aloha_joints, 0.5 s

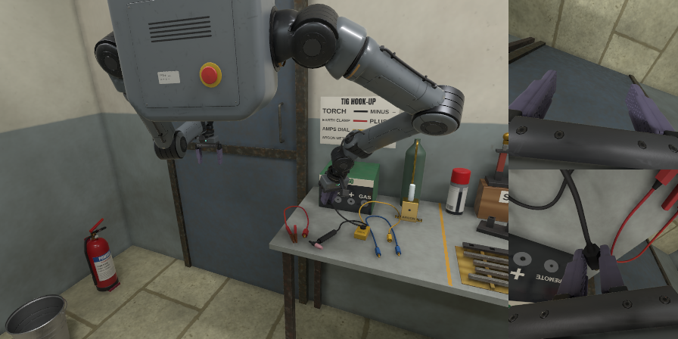R joints 24 58 -65 102 -32 -28 67, 412 -259 858, 34 24 -91, -57 82 0, 20. L joints 25 2 8 75 -12 -99 3, 567 298 943, 0 0 -100, 0 100 0, 94. Torso joints 657. Base. Camera -659 -318 1379, 89 29 -34, 29 -96 -6
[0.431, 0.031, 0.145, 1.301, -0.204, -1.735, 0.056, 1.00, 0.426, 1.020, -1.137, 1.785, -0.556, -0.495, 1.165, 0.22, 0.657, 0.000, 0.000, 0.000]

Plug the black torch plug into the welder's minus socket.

[0.431, 0.030, 0.145, 1.301, -0.204, -1.735, 0.056, 1.00, 0.383, 0.728, -1.056, 1.624, -0.498, -0.923, 1.650, 0.00, 0.657, 0.000, 0.000, 0.000]
